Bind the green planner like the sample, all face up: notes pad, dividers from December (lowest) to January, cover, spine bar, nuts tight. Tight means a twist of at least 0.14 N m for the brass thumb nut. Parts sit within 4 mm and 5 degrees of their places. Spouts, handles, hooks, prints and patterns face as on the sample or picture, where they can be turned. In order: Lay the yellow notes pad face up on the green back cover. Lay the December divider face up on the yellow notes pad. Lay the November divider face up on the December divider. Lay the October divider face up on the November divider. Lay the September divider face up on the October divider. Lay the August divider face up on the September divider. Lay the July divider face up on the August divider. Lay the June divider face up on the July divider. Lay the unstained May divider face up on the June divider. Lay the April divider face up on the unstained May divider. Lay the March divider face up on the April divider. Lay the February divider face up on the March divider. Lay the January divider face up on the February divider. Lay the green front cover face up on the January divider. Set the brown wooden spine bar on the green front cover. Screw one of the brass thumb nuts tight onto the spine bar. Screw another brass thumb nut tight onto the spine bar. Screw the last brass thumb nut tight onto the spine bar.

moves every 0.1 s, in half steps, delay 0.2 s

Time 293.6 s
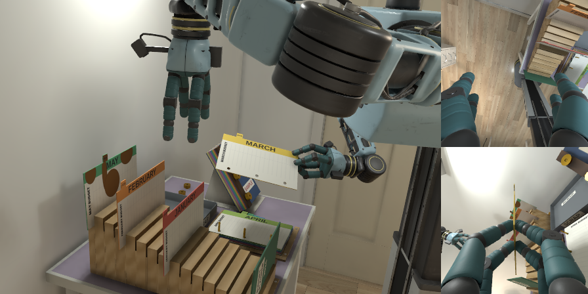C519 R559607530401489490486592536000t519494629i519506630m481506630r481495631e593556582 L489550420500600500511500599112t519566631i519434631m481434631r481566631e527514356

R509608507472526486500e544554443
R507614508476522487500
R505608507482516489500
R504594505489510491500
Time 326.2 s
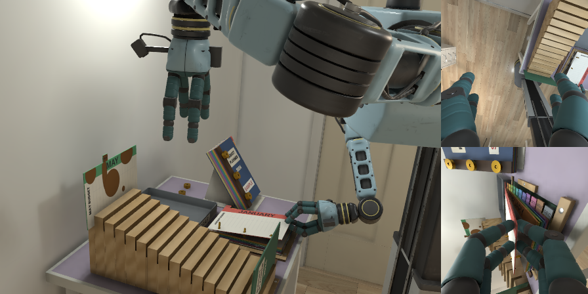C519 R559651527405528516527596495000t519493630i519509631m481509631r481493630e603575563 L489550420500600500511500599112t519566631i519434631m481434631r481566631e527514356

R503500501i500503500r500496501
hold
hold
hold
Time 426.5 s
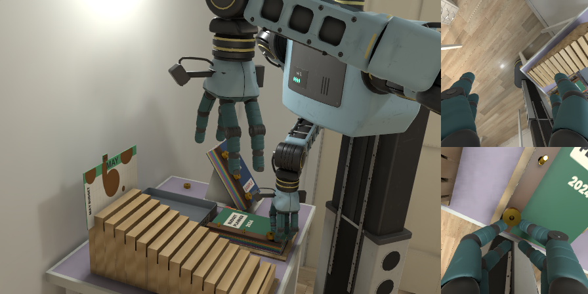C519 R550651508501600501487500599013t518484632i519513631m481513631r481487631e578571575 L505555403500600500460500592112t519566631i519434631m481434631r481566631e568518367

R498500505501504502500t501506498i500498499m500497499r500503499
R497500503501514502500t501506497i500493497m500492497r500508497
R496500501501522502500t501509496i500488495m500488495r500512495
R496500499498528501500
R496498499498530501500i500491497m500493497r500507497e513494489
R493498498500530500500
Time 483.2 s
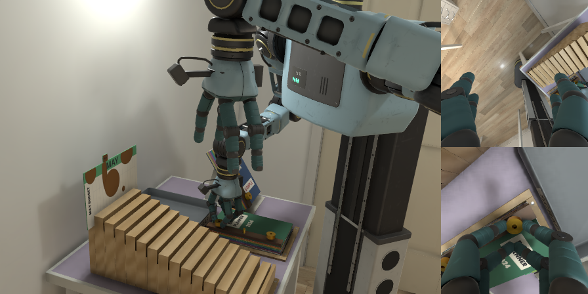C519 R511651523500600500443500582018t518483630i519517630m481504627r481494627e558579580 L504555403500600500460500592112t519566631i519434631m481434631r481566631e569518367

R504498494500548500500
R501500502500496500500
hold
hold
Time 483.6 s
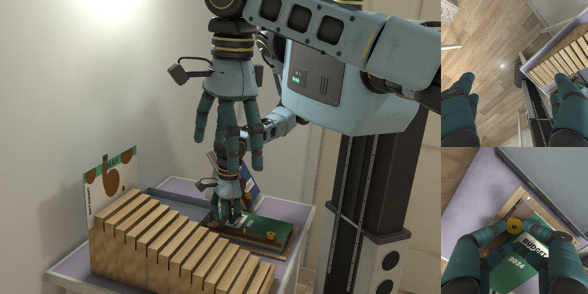C519 R512651522500600500467500595018t518483630i519517630m481504627r481494627e564580575 L504555403500600500461500592112t519566631i519434631m481434631r481566631e569518367

hold
hold
R502498499500508500500t500517493i500473487m500483490
R504498499500518500500
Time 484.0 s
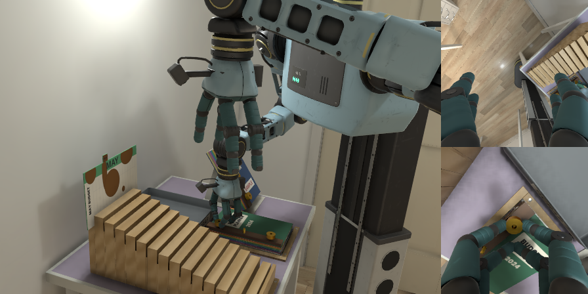C519 R511651522500600500457500590017t519483630i519516630m481504627r481494627e562580577 L504555403500600500461500592112t519566631i519434631m481434631r481566631e569518367

R503498497500526500500i500474487r500517490
R503500497500528500500
R504500499500520500500
hold
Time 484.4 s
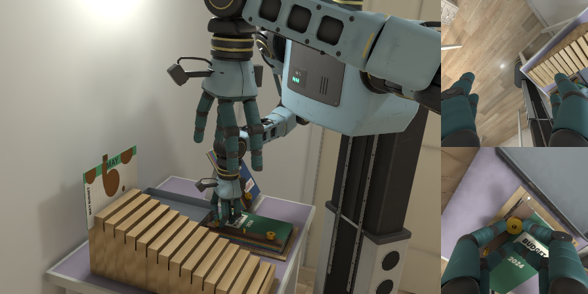C519 R512651522500600500466500594018t518483630i519517630m481504627r481494627e564580575 L504555403500600500461500592112t519566631i519434631m481434631r481566631e569518367

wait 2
Rt500508497i500486495m500492496r500509496
Rt500501500i500501500m500499500r500499500
Rt500498500i500502500m500502500r500498500
Rt500496500i500504500m500504500r500496500
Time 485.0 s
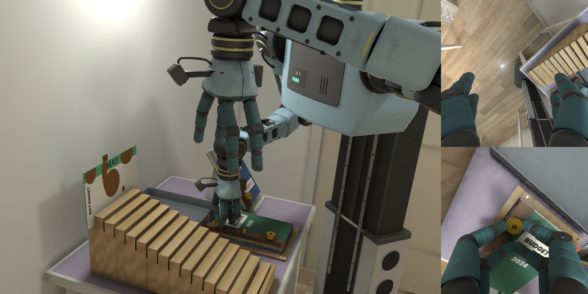C519 R512651521500600500472500596019t518483630i519517631m481505628r481493628e566580573 L504555403500600500461500592112t519566631i519434631m481434631r481566631e569518367

Rt500495500i500504500m500505500r500496500
Rr500497500
Rt501500500i500501500m500510501r500493501
Rt501500500m500511502r500491502
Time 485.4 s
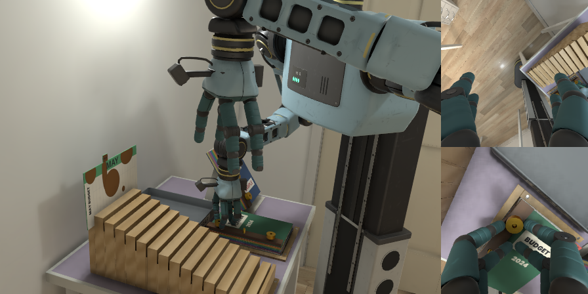C519 R512651521500600500472500596028t518478630i519522631m481509628r481489628e566580573 L504555403500600500460500592112t519566631i519434631m481434631r481566631e569518367

R500496500i500501500m500510502r500491502
R501492502t500499501m500507502r500493502
R499482503
R499470503499498503500m500503501
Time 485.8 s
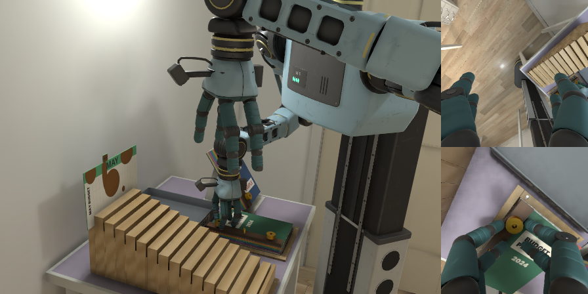C519 R512651521500600500472500596029t519478630i519523631m481519630r481480630e566580573 L504555403500600500461500592112t519566631i519434631m481434631r481566631e569518367

R486464503498494507500
R467462503496484512500e481494524
R441468506492474520500e466494535
R414476509486462528500
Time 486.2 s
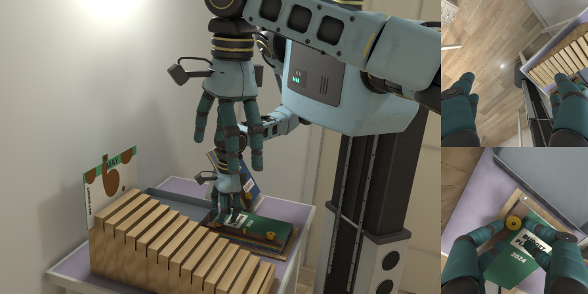C519 R510646522498600499470500596030t518477631i519523631m481522631r481478631e566580574 L504555403500600500461500592112t519566631i519434631m481434631r481566631e569518367

R392486512480452533500
R382494514475446536500
R376498516470444536500
R376500516468444536500
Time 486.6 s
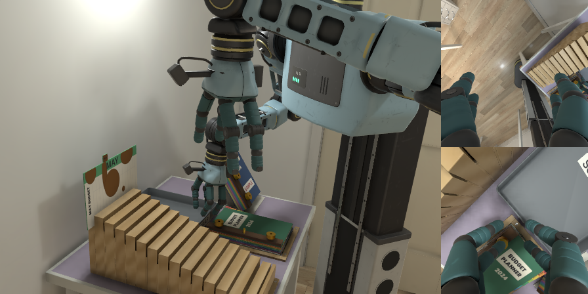C519 R495642522484598489449502586030t518477631i519523631m481523631r481478631e559578581 L504555403500600500461500592112t519566631i519434631m481434631r481566631e569518367

R374500514468446535500
R376502514465446533500
R376504516464448530500
R378506519465452527500
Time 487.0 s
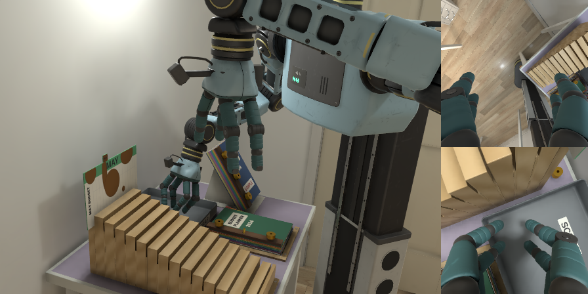C519 R474642524473589464423503564031t518477631i519523631m481523631r481478631e546573590 L504555403500600500461500592112t519566631i519434631m481434631r481566631e569518367

R380508521467458522500
R389508515472466518500
R405508508479474514500
R423508499486484509500
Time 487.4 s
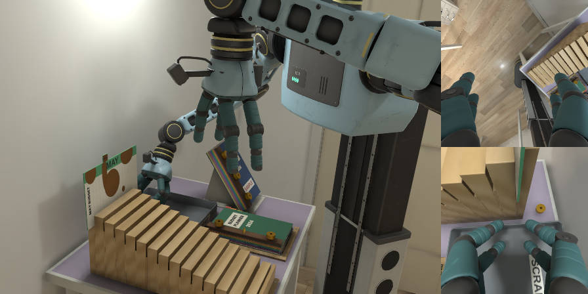C519 R453644526476576440408502539031t518477631i519523631m481523631r481478631e528569594 L504555404500600500461500592112t519566631i519434631m481434631r481566631e569518367

R446508496493492505500
R465506495
R480504498
hold
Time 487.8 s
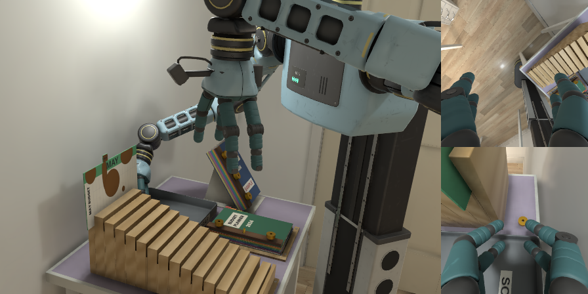C519 R440645526479569431404500530031t518477631i519523631m481523631r481478631e519575585 L504555403500600500461500592112t519566631i519434631m481434631r481566631e569518367

hold
hold
hold
Re487484511
R502498499500498500500e474468522
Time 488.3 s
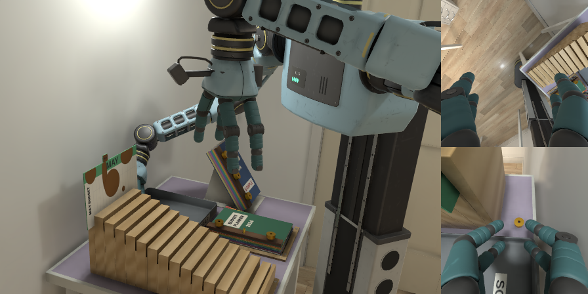C519 R438646526479570431405500530031t518477631i519523631m481523631r481478631e517576583 L504555403500600500460500592112t519566631i519434631m481434631r481566631e569518367

Re463456528
Re462454526
Re463454521
Re469462515
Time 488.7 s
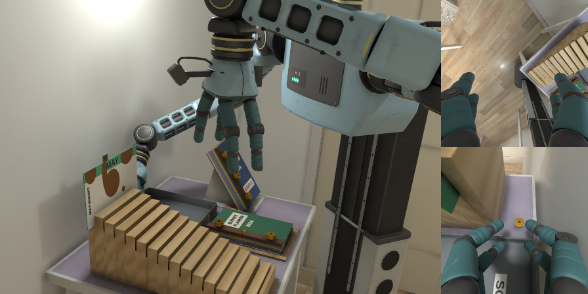C519 R438645525479570431404500529031t518477631i519523631m481523631r481478631e513572586 L504555403500600500460500592112t519566631i519434631m481434631r481566631e569518367

hold
hold
hold
hold
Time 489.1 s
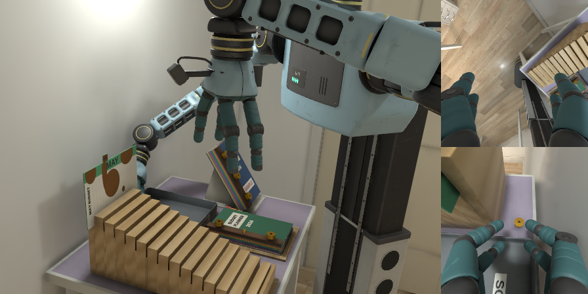C519 R438646526479570431404500529031t518477631i519523631m481523631r481478631e508565589 L504555403500600500461500592112t519566631i519434631m481434631r481566631e569518367

R503500501t500511500i500493500
Rt500512500i500494501
Rt500513499
Rt500507500i500494501
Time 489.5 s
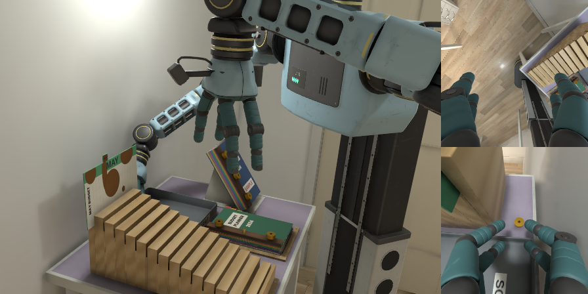C519 R438646526479570431404500529023t518482631i519521631m481523631r481478631e508565589 L504555403500600500461500592112t519566631i519434631m481434631r481566631e569518367

Ri500493500
Ri500492499
Ri500493499
hold
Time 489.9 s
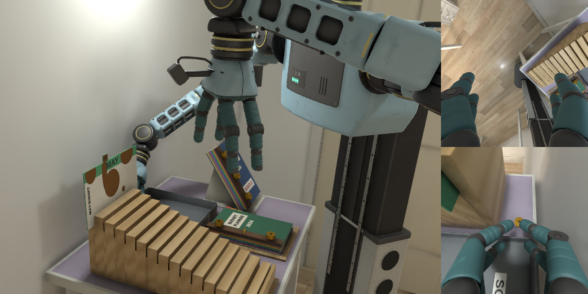C519 R438646526479570431404500529006t518492631i519514632m481523631r481478631e508565589 L504555403500600500461500592112t519566631i519434631m481434631r481566631e569518367

hold
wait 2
R504498499
hold
hold
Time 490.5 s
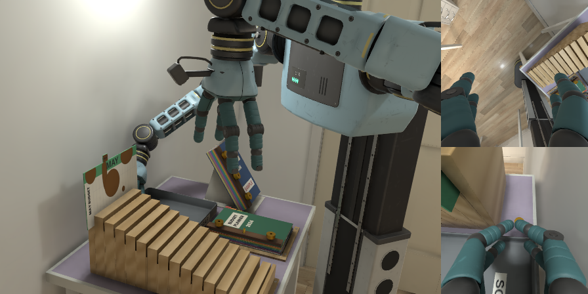C519 R438646526479570431404500529000t518492631i519508631m481523631r481478631e508565589 L504555403500600500461500592112t519566631i519434631m481434631r481566631e569518367

hold
R499498496
R495500491
R490504482
R485508476
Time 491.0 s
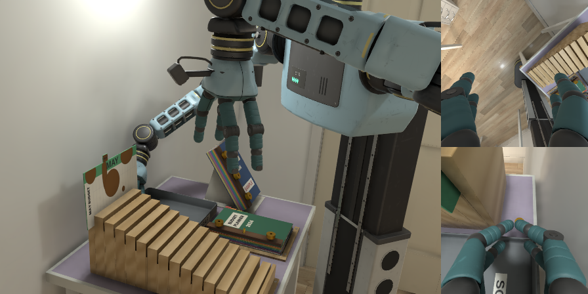C519 R438646525479570431404500529000t518492631i519508631m481523631r481478631e508565589 L504555403500600500461500592112t519566631i519434631m481434631r481566631e569518367

R482510472
R481510471
R484514472
R488514472
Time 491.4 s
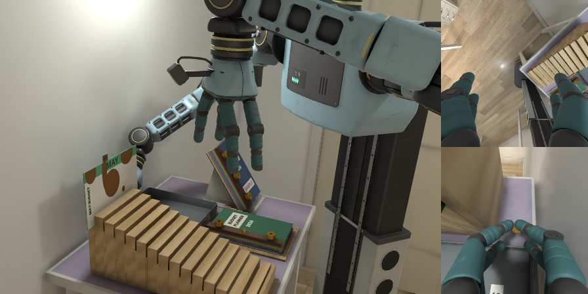C519 R435647521479569431404500529000t518492631i519508631m481523631r481478631e506567585 L504555403500600500461500592112t519566631i519434631m481434631r481566631e569518367

R491516474
R492516477
R493512481
R495508487
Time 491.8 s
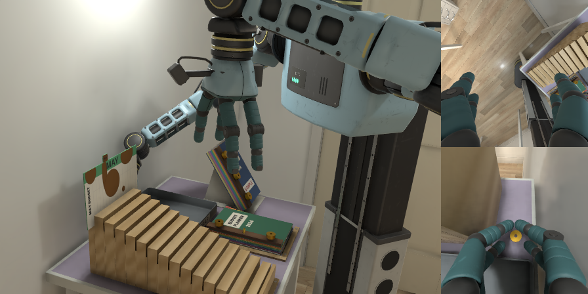C519 R432650516479569431404500529000t518492631i519508631m481522631r481478631e504570580 L504555403500600500461500592112t519566631i519434631m481434631r481566631e569518367

hold
hold
hold
R501504497
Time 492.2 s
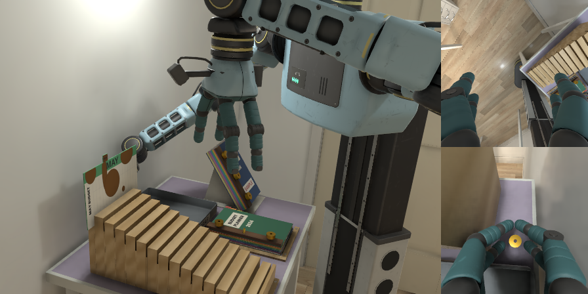C519 R432652514479570431404500529000t518492631i519508631m481522631r481478631e503572577 L504555403500600500461500592112t519566631i519434631m481434631r481566631e569518367

R501508496500502500500
R500516494
R499520492500502500500
R499522490
R499522490
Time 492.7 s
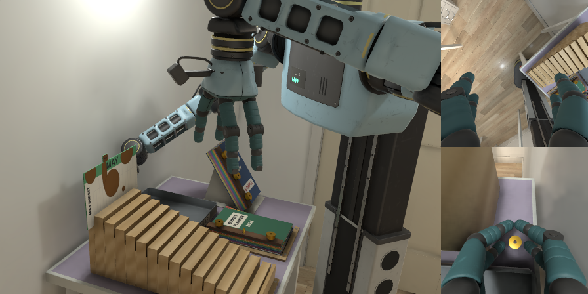C519 R431654513479570431405500530000t518492631i519508631m481522631r481478631e503573576 L504555403500600500460500592112t519566631i519434631m481434631r481566631e569518367

R499518492
R500512494
R501506497
hold
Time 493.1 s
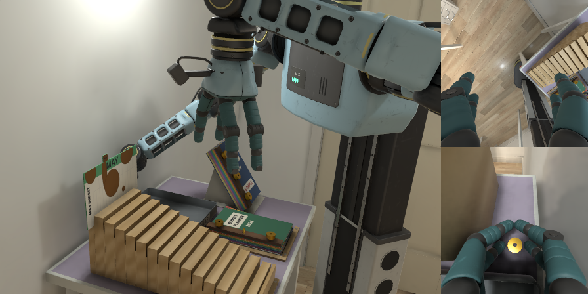C519 R431657512478569431405500530000t518492631i519508631m481523631r481478631e502575572 L504555403500600500461500592112t519566631i519434631m481434631r481566631e569518367

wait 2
Rm500492500r500507500
Rm500489498r500511498
Rm500488497r500511497
Rm500487496r500513496
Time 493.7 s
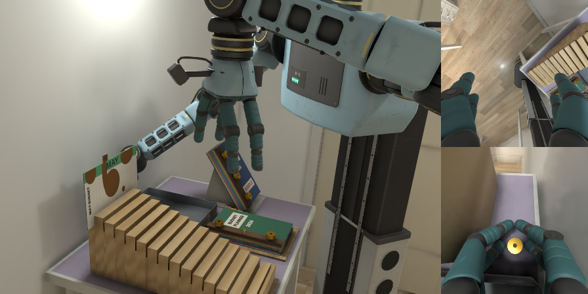C519 R431658511478570431405500530000t518492631i519508631m481521631r481479631e502576571 L504555403500600500461500592112t519566631i519434631m481434631r481566631e569518367

Rm500487495r500513495
hold
hold
Rm500488496
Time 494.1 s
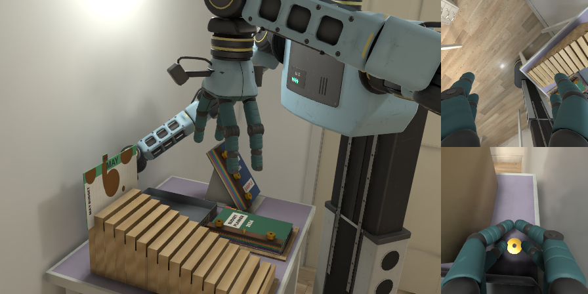C519 R431658511478570431405500530000t518492631i519508631m481517631r481482631e502576571 L504555403500600500461500592112t519566631i519434631m481434631r481566631e569518367

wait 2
R503496501
R503490503
R505482507
R506474513
